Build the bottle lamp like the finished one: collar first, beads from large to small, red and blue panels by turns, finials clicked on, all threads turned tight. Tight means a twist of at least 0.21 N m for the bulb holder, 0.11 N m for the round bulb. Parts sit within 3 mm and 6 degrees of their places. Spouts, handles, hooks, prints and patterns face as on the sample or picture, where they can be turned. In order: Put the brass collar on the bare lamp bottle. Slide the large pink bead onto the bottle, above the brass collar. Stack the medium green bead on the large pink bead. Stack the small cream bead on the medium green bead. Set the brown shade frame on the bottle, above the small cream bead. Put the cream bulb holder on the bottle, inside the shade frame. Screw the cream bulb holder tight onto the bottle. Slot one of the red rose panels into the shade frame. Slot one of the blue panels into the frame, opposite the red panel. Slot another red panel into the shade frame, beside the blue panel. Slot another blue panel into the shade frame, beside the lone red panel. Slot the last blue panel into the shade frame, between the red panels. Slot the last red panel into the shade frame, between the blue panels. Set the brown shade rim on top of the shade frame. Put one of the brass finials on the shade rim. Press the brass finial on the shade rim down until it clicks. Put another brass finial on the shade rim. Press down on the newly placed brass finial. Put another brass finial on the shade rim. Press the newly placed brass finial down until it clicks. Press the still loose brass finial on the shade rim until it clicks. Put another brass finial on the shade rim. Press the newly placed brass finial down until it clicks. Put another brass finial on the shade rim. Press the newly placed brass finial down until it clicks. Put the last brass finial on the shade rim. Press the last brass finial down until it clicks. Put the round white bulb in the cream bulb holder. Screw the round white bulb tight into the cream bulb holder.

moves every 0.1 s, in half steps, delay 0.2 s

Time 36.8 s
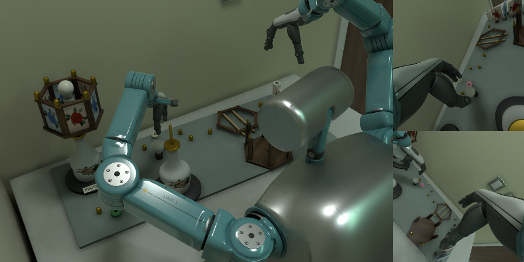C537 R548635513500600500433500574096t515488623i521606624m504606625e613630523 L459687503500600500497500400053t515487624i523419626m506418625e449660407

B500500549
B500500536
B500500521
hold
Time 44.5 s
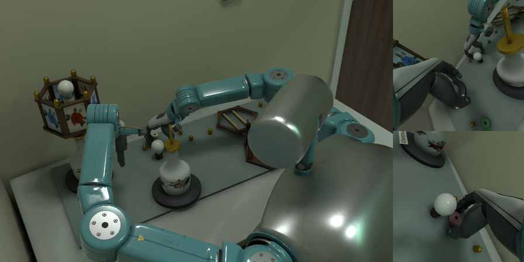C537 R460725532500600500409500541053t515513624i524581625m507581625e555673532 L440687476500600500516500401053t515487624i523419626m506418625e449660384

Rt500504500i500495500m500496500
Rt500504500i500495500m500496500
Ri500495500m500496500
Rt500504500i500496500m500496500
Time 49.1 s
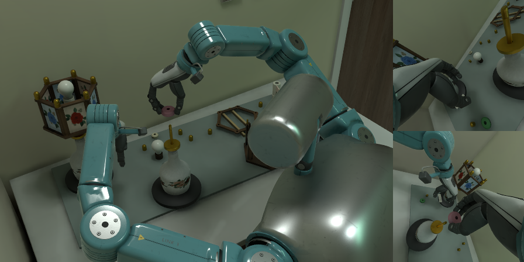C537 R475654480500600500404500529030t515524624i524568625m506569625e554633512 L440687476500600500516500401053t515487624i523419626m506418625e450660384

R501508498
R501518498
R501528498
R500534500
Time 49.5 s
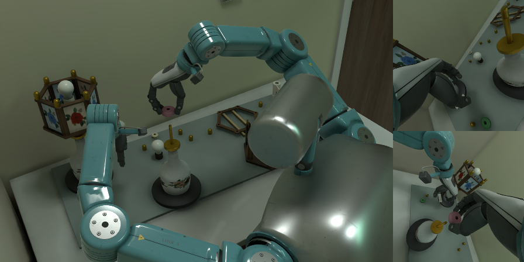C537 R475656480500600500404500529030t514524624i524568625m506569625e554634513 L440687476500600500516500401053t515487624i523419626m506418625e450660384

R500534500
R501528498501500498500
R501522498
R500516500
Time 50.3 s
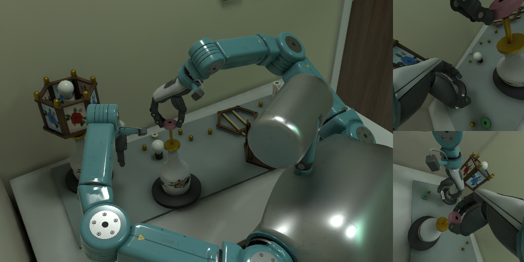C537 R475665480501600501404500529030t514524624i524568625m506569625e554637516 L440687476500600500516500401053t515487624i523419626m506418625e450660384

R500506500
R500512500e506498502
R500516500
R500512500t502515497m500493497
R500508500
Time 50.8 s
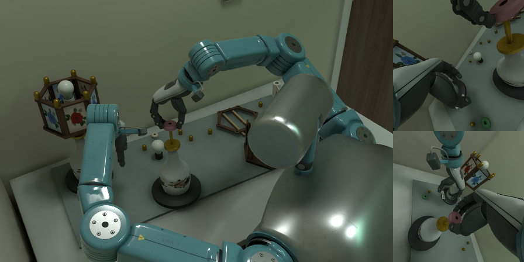C537 R475667480501600501404500529030t514524624i524568625m506569625e554637516 L440688476500600500516500401053t515487624i523419626m506418625e449660384

hold
hold
hold
R500510500
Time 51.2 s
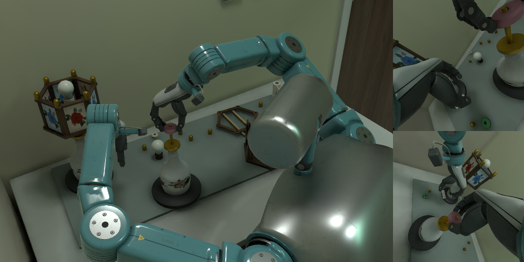C537 R475668480501600501404500529030t515524624i524568625m506569625e554638517 L440687476500600500516500401053t515487624i523419626m506418625e449660384

R500522500
R500540500
R500550500
R500544500
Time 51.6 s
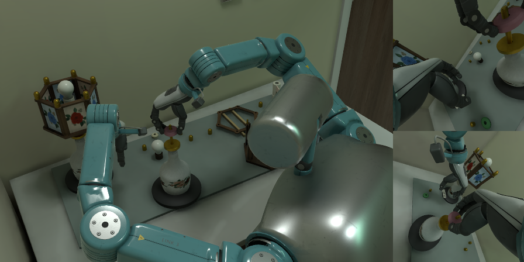C537 R475672480501600501404500529030t515524624i524568625m506569625e554640518 L440687476500600500516500401053t515487624i523419626m506418625e449660384

R500530500
R501514498
hold
hold
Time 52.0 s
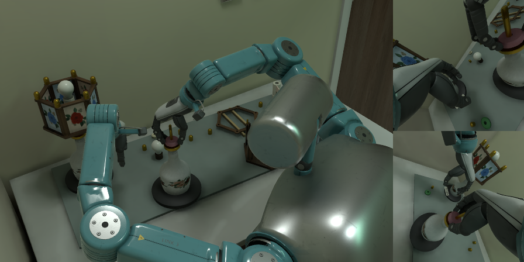C537 R475679479501600501404500529030t515524624i524568625m506569625e554643520 L440687476500600500516500401053t515487624i523419626m506418625e449660384

R500500500t501511498i499494499m500495499
Rt500504500i500498500m500498500
Rt500499500i500501500m500501500
Rt500499500i500501500
Rt500498500i500502500m500502500
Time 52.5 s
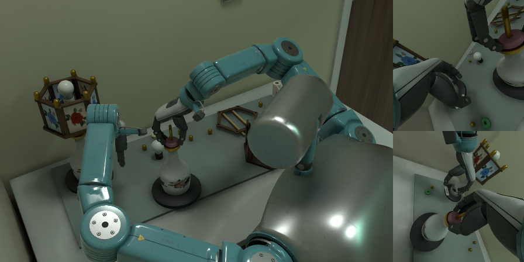C537 R475679480501600501404500529033t514522625i524569626m506570625e554643520 L440687476500600500516500401053t515487624i523419626m506418625e449660384

Rt500498500i500502500m500502500
Rt500495500i500506500m500506500
Rt501494500i500508500m500507500
hold
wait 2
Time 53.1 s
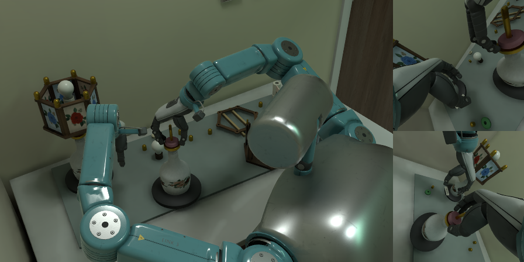C537 R475679479501600501404500529047t515516625i524578626m506578625e554643520 L440687476500600500516500401053t515487624i523419626m506418625e449660384

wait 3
R500490500 L500494497t500499500
R502476501 L496492492500502500500t500495500i500502500m500502500
R502456507 L491506480500504500500t500498500
R506448521500498500500 L487528466500508500500t500497500
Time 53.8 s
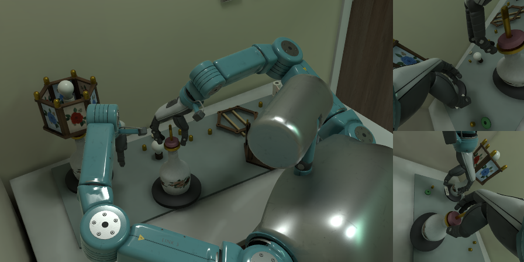C537 R476677480501600501404500529048t515515625i524579626m506578625e554642520 L440687475500600500515500401052t515486624i523419626m506419625e449660383

R522470552500494500500e540498527 L483550455500512500500t500492499i500505499m500504499
R541500580500492500500e562518553 L479564450500514500500t500499500i500501500m500501500
R555516594500492500500e579532564 L479572450500516500500t500502500i500501500m500501500
R562516595500490500500e581536558 L479574452500516500500
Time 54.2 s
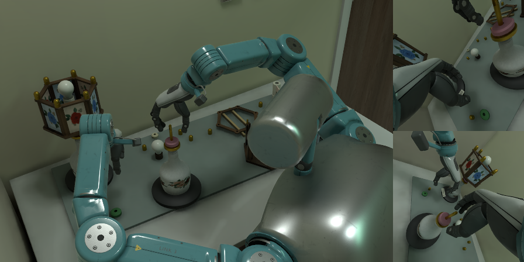C537 R480671489500600501403500526048t515515625i524579626m506578625e561642525 L437695467500600500508500400042t515480624i523423625m506422625e447666374

R568506591500490500500e585538551 L482564462498512499500
R569498590500490500500e585534541 L489552473498510499500
R568496591498490499500e584534533 L494538485
R562498589498490499500e576530523 L498524493500502500500
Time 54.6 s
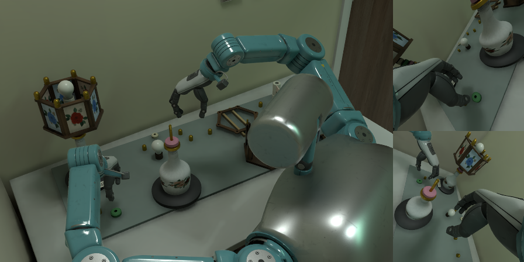C537 R492673506500600501402499520048t515515625i524579626m506578625e579650536 L433708459500600500499500400046t515484624i523422625m506422625e446674366

R551512577498492499500e562536519
R538522562501494498500e548532513
R522528536
R507524513
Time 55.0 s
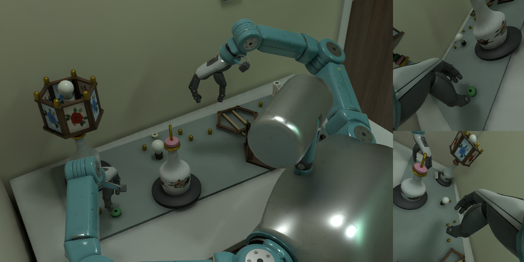C537 R505675525500600500401500513048t515515625i524579626m506578625e593657540 L433712458500600500497500400047t515484624i523422625m506422625e446675365

R500514503500500500500 L500500500
hold
R500502500
hold
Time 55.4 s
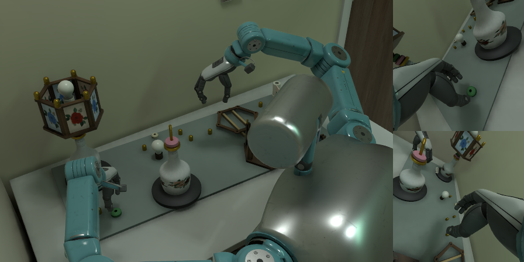C537 R506678527500600500401500512048t515515625i524579626m506578625e595659540 L433712458500600500497500400047t515484624i523422625m506422625e446675365

hold
hold
L500506500
L500516500
L500530500
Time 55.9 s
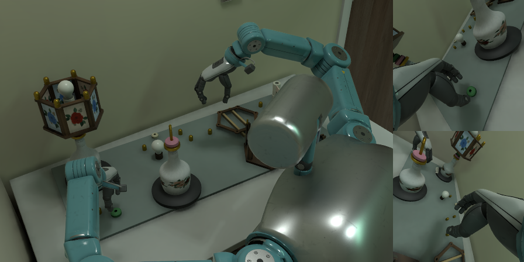C537 R506678527500600500401500512048t515515625i524579626m506578625e595659540 L433713458500600500497500400047t515484624i523422625m506422625e446676365

L500540500
L500542500
L500538500
L500528500
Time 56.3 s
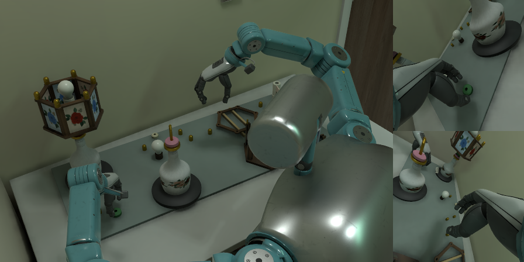C537 R506678527500600500401500512048t515515625i524579626m506578625e595659540 L433720458500600500497500400047t515484624i523422625m506422625e446679365

L500520500
hold
hold
L500500500
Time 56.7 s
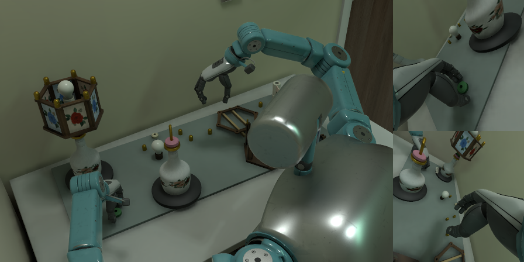C537 R506678527500600500401500512048t515515625i524579626m506578625e595659540 L433725458500600500497500400047t515484624i523422625m506422625e446681365

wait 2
Lt500495500i500505500m501505500
hold
Li500505500m500504500
Lt500496500i500505500m500505500
Li500505500
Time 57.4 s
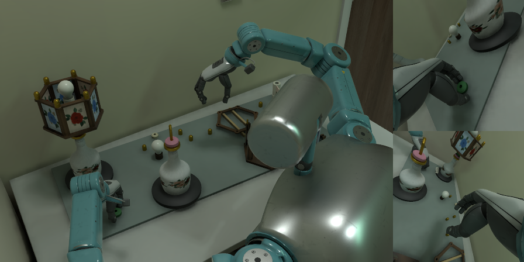C537 R506678527500600500401500512048t515515625i524579626m506578625e595659540 L433725458500600500497500400037t515479624i523428626m507427625e446681364

Lt500496500i500505500m500504500
Lt500496500i500505500m500505500
Lt500496500i500505500
Lt500496500i500506500m500505500
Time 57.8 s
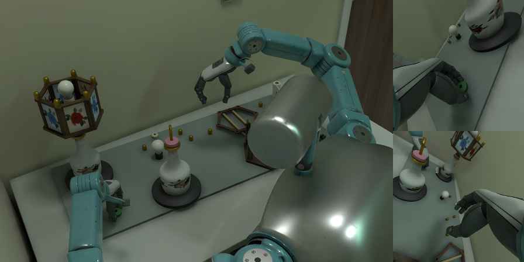C537 R506678527500600500401500512048t515515625i524579626m506578625e595659540 L433725458500600500497500400027t515475624i523434626m507433625e446681365

Lt500501500i500500499m500505500
Lt500497499i500502499m500501500
Lt501491498i500505499m500502499
Lt501487497i499506499m500502498
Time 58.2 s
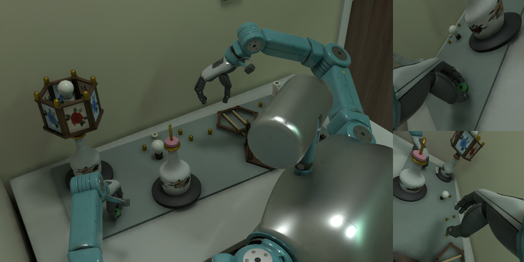C537 R506678527500600500401500512048t515515625i524579626m506578625e595659540 L433725458500600500497500400025t515476625i524435625m507436626e446681365

Lm500503499
Li499506498m499504498
Lm499505498
hold
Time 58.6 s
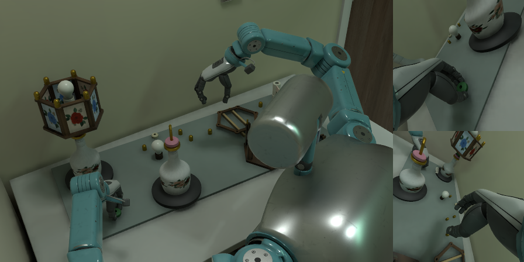C537 R506678527500600500401500512048t515515625i524579626m506578625e595659540 L433725458500600500497500400023t515474624i524436626m507435625e446681365

Lt502488498
hold
Lt502488497i499507498
L500494500
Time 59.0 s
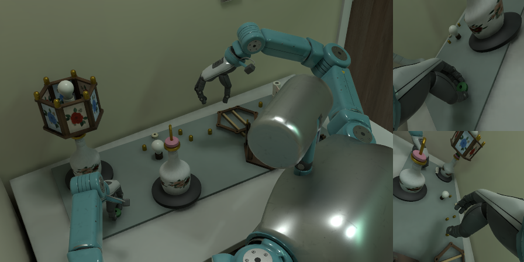C537 R506678527500600500401500512048t515515625i524579626m506578625e595659540 L433725458500600500497500400023t515474624i524436625m506435625e446681364

L500484500t502487497m500505498
L502466501
L505450504
L514434509m500506498e501466508
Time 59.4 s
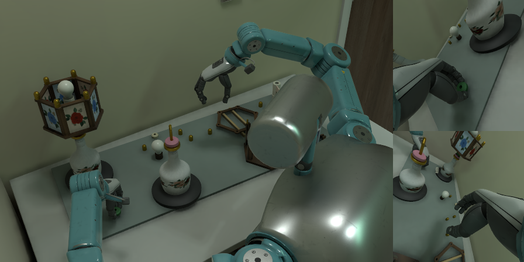C537 R506678527500600500401500512048t515515625i524579626m506578625e595659540 L433721458500600500497500400023t515474624i524436625m506435625e446680365

L526424513t501486497i499508498e501460514
L537412517e502456520
L545406524e503456528
L550404528t502485496i498508498e506450531
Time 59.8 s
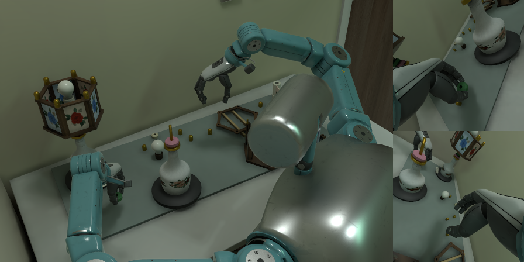C537 R506678527500600500401500512048t515515625i524579626m506578625e595658540 L438706460500600500497500400022t515474624i524437625m506435625e446672367

L553404527e509448533
L555406527e512448536
L556408530e516448541
L557408531e520446542
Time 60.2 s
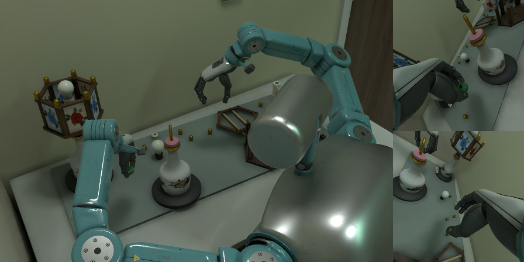C537 R506678527500600500401500512048t515515625i524579626m506578625e595659540 L449685466500600500497500400022t515473624i524436626m506435625e448661375

L557410531e523446547
L559412532e531442548
L560414531
L558422530
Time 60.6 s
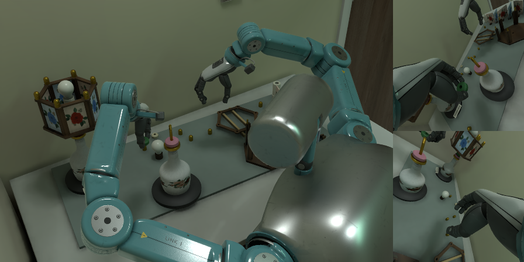C537 R506678527500600500401500512048t515515625i524579626m506578625e595659540 L461666472500600500497500400022t515473624i524436626m506435625e453650385

L554436529
L547466525
L536494519
L520510511
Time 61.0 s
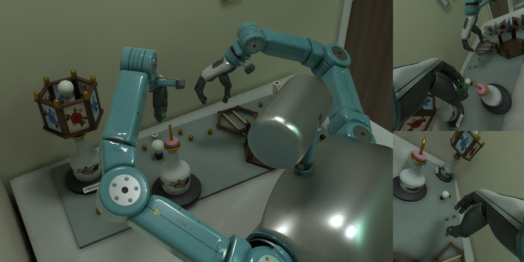C537 R506678527500600500401500512048t515515625i524579626m506578625e595659540 L473653478500600499497499400022t515473624i524436626m506435625e460641393

L506514505
L500512500
L498506499
hold
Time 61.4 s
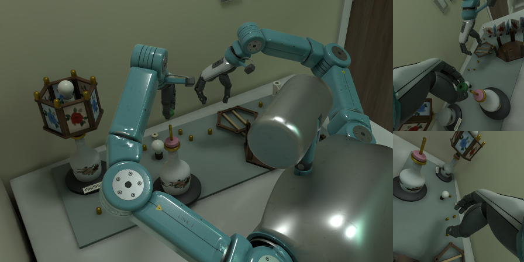C537 R506678527500600500401500512048t515515625i524579626m506578625e595659540 L475656480500600500497500400022t515473624i524436626m506435625e460642394

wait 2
L500508500501502498500
L500514500
L500524500503500497500
L502530501502500494500
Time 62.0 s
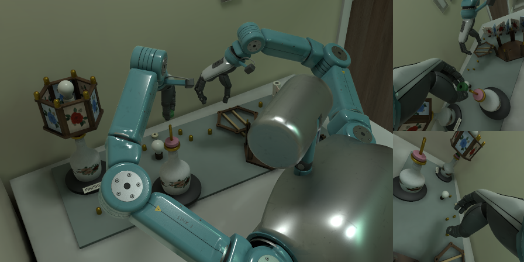C537 R506678527500600500401500512048t515515625i524579626m506578625e595659540 L475657480501600500496500400022t515473624i524436626m506435625e459643394

L500530500
L500524500e492510491
L501518498e496502489
L500514500
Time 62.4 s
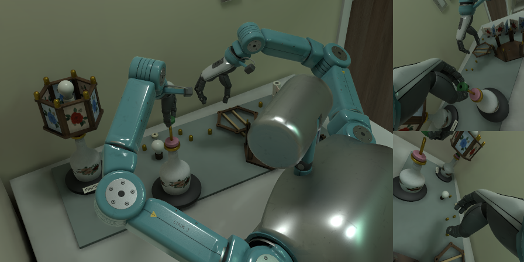C537 R506678527500600500401500512048t515515625i524579626m506578625e595658540 L475662480503600501496501400022t515473624i524436626m506435625e457646392

R499502502
hold
hold
hold
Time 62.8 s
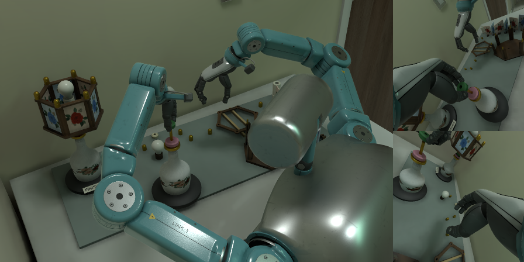C537 R506678527500600500401500512048t515515625i524579626m506578625e595659540 L475665480503600501496501400022t515473624i524436626m506435625e456647391

hold
L500506500
L501512498
L500516500
L500516500
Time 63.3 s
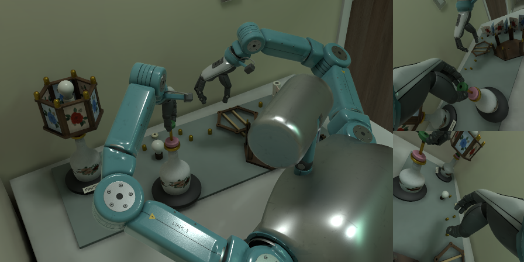C537 R506678527500600500401500512048t515515625i524579626m506578625e595659540 L475665480503600501496501400022t515473624i524436626m506435625e456647391

L500510500
hold
hold
L500508500
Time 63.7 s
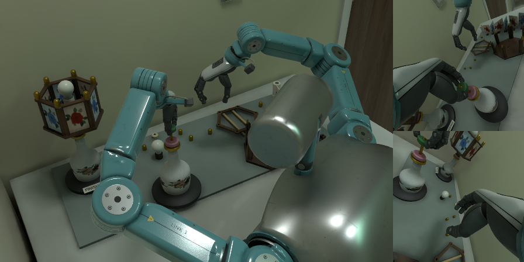C537 R506678527500600500401500512048t515515625i524579626m506578625e595659540 L475668480503600501496501400022t515473624i524436626m506435625e455648391

L500516500
L500528500
L500534500
L500530500
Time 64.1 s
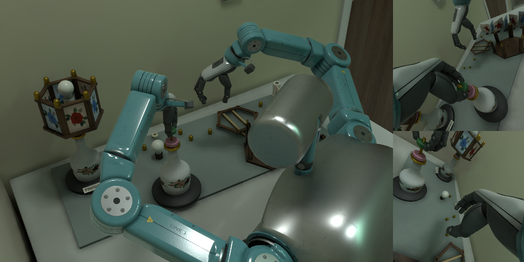C537 R506678527500600500401500512048t515515625i524579626m506578625e595659540 L475671480503600501496501400022t515473624i524436626m506435625e455650390

L500520500
L500510500
hold
hold
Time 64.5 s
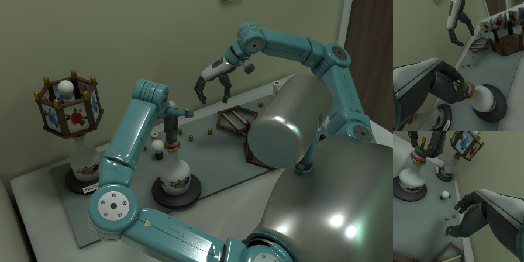C537 R506678527500600500401500512048t515515625i524579626m506578625e595659540 L475676480503600501496501400022t515473624i524436626m506435625e453652390

Lt502489497i499507498m500505498
Lt501496499i500502499m500502499
Lt500501500i500499500m500499500
Lt500501500i500499500
Lt500502500i500498500m500498500
Lt500502500i500498500m500497500
Lt500505500i500493500m500494500
Lt500506500i500491500m500492500
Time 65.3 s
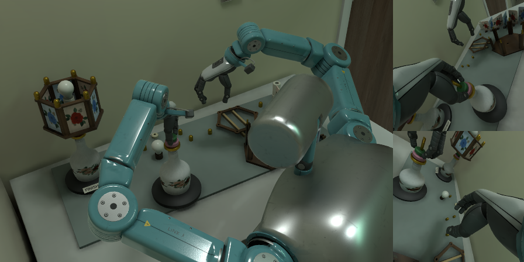C537 R506678527500600500401500512048t515515625i524579626m506578625e595659540 L475676480503600501496501400028t515476624i524434626m506432625e453652390

hold
hold
hold
hold
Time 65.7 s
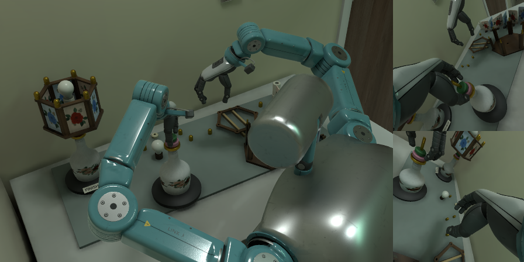C537 R506678527500600500401500512048t515515625i524579626m506578625e595659540 L475676480503600501496501400042t515482624i524425626m506425625e453652390

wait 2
R500490500t500503500i500499500 L500492500
R496482502t500508499i500497499m500498499 L500480500
R478476508500502500500t500504500i500497500m500498500 L500460500
R455480515500504500500t500503500i500498500 L497446497
R431500524500506500500t500507499i500496500m500496500 L474444484
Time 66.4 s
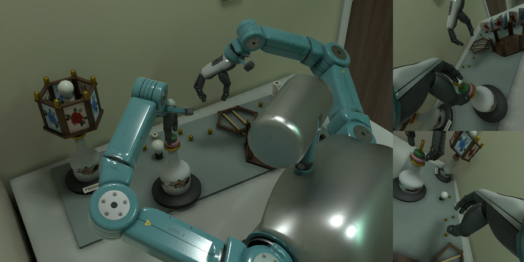C537 R505675528500600500401500513041t515520624i524576625m506577625e593657540 L475672480503600501496501400042t515482624i524425626m506425625e454651390

R416526530500506500500t500500499i500499500m501500500 L451452468500502500500e501484473
R409544532500506500500t500497500m500499500 L436476448499504502500
R409552532502508501500e430508487 L433500433499506502500
R412556532502508501500m500499500 L435514421
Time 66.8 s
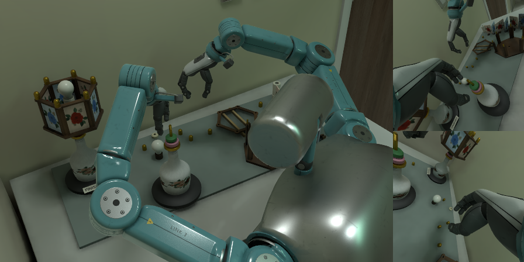C537 R486680534501600499402501517039t515521624i524574625m506575625e579657538 L465662472503600501494501400042t515482624i524425626m506425625e455648386

R415558532502508501500 L439518417500504503500
R416562530502508501500 L442520416
R419566530502508501500 L443522418499504502500
R423570528502508501500 L443528421497506500500e496526435
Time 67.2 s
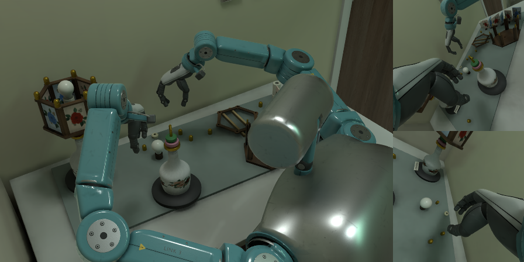C537 R470691540501600500403501523040t515519624i524575625m506575625e563661534 L453666457502600501492502400042t515482624i524425626m506425625e450655371

R430572526502508501500 L447532429499506502500
R448570520502506501500 L457538445499504502500
R466564513502504501500 L469542462
R484546507 L482534480
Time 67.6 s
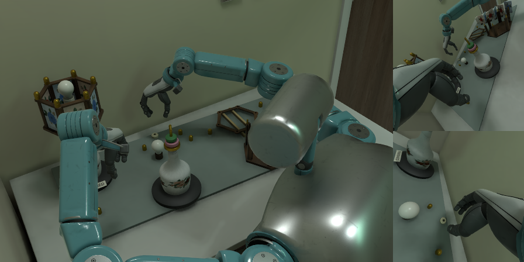C537 R456705545501600500404501527040t515519624i524575625m506575625e550668528 L443672442501600501488501401042t515482624i524425626m506425625e450661358

R493528502499502502500 L494524492499500502500
R499514502 L498512499
L499506502
hold
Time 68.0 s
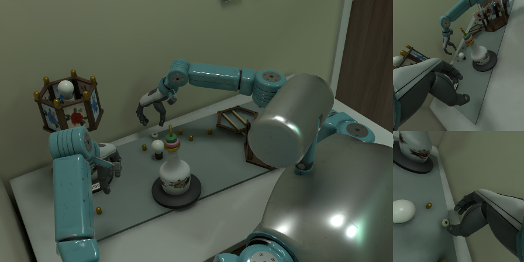C537 R454712546500600499404500529040t515519624i524575625m506575625e548672527 L440678439500600500488500401042t515482624i524425626m506425625e449664355

R500500500
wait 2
R500506500
R501514498
R500528500
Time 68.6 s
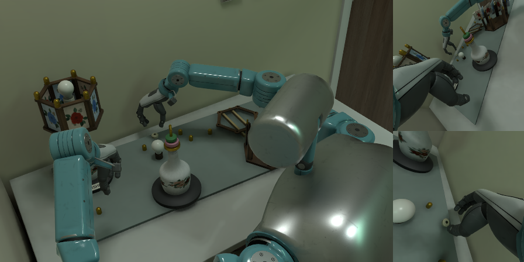C537 R454713546500600499404500529040t515519624i524575625m506575625e548672527 L440678439500600500488500401042t515482624i524425626m506425625e449664355

R500540500502500501500e505512507
R500544500
R500538500500500500500
R501528498
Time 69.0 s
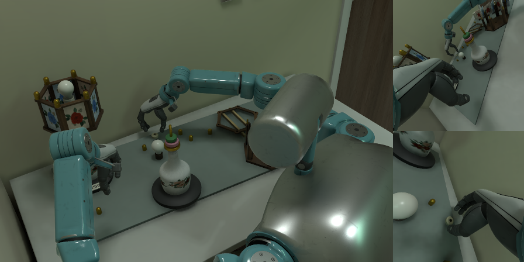C537 R454720546500600500404500529040t515519624i524575625m506575625e549675528 L440678439500600500488500401042t515482624i524425626m506425625e449664355

R501520498
R500510500
hold
hold
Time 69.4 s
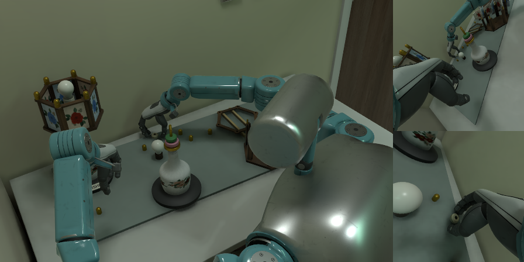C537 R454725546500600500404500529040t515519624i524575625m506575625e549677528 L440678439500600500488500401042t515482624i524425626m506425625e449664355

R500500500
hold
Rt500505500i500495500m500495500
hold
Ri500495500m500495500
Rt500504500i500495500m500495500
Rt500504500i500495500m500495500
